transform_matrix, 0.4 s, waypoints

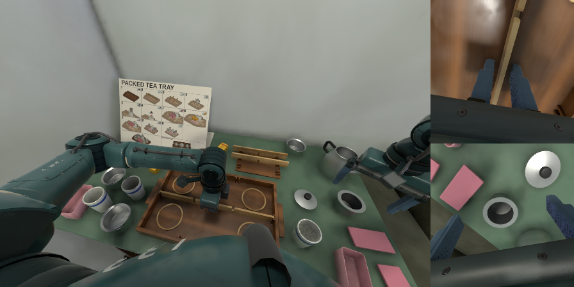R 403 -309 152, 0 0 -100, 48 88 0, 110. L 335 80 35, 0 0 -100, 100 1 0, 22. Base. Camera 110 19 527, 71 17 -69, 24 -97 0
right matrix: -0.877 0.480 0.005 0.403 0.480 0.877 0.003 -0.309 -0.003 0.005 -1.000 0.152; gripper: 0.110
left matrix: -0.007 1.000 -0.001 0.335 1.000 0.007 0.002 0.080 0.002 -0.001 -1.000 0.035; gripper: 0.022
base: 0.000 0.000 0.000

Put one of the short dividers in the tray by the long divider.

right matrix: -0.877 0.480 0.005 0.403 0.480 0.877 0.003 -0.309 -0.003 0.005 -1.000 0.153
left matrix: -0.008 1.000 -0.004 0.337 1.000 0.008 -0.001 0.079 -0.001 -0.004 -1.000 0.053
